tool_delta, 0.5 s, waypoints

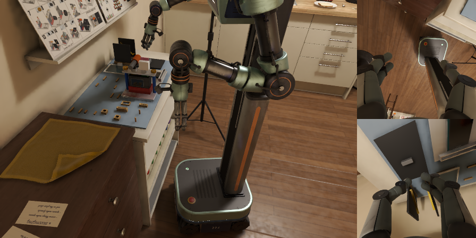R -178 650 1501, -25 97 4, -46 -8 -89, 18, tips 0 -19 146, 12 17 146, -12 17 146. L 16 567 711, 0 100 0, -9 0 100, 100, tips 0 60 146, 12 -58 147, -12 -58 147. Base. Camera 789, 2 63 77, 100 -2 0

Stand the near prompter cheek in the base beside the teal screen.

R334481508496466466500t500500501i500500500m500500500 L500500500500500500501t500499500i500500500m500500500 B500500500
